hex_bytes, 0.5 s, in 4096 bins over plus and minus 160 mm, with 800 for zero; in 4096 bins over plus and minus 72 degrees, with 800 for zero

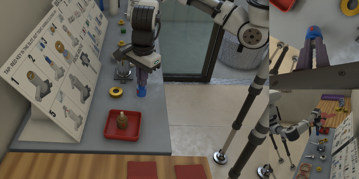R 28 478 591, 0 100 0, -71 0 71, 8. Camera 575, 1 66 75, 100 -1 0

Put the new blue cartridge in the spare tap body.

63BB685607FD80516AFFF
